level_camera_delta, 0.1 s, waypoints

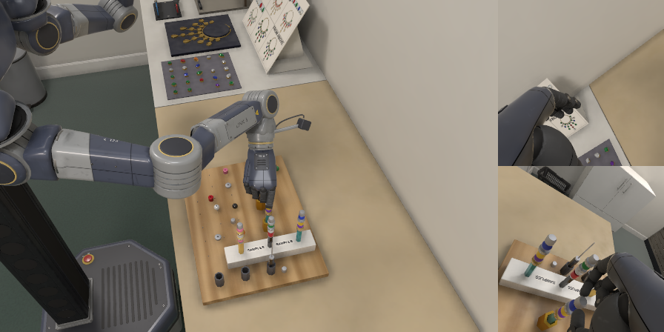R 36 824 628, 4 100 -4, -3 -4 -100, 9, tips 18 29 107, 18 62 108, 6 45 62, -10 43 56, -22 42 51. L -156 558 1148, 0 100 0, -97 0 -23, 96, tips 15 12 123, 21 -106 124, 4 -106 125, -13 -107 122, -28 -104 102. Base. Camera 974, -1 74 67, 100 1 0

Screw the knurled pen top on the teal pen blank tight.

R499501498499426501501t500500500i499502500m500499510r500500505l501498506 L500500499500500500500 B500500500
